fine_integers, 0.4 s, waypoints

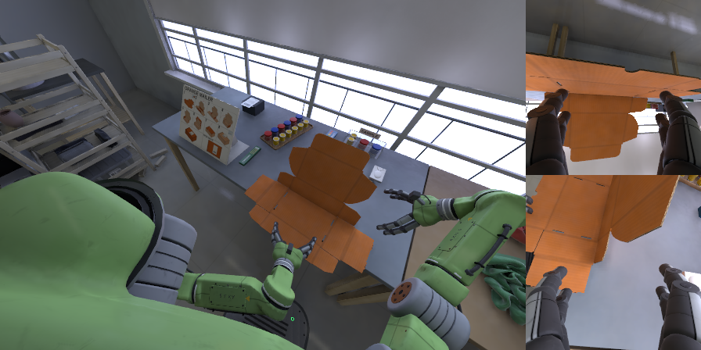R 550 -266 911, 18 54 -83, 98 -5 17, 126, tips 19 -74 146, 18 74 147, -18 74 147, -18 -74 147. L 356 16 833, 85 2 -53, -3 100 0, 126, tips 19 74 147, 18 -73 147, -18 -74 147, -18 74 147. Base. Camera 103 21 1492, 56 26 -78, 41 -91 -1
55019,-26606,91149,-19616,-19573,-7628,12610,1858,-7380,14626,1842,7376,14669,-1842,7372,14670,-1842,-7377,14668,35648,1588,83319,-252,21317,179,12610,1891,7412,14669,1842,-7329,14679,-1842,-7406,14654,-1842,7406,14655,0,0,0

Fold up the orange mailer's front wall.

54911,-26136,91388,-19634,-19630,-7590,12610,1851,-7514,14634,1842,7362,14675,-1842,7362,14674,-1842,-7362,14675,35518,1992,83343,-308,21352,181,12610,1861,7364,14673,1842,-7340,14656,-1842,-7409,14653,-1842,7409,14653,-2489,9722,-1779
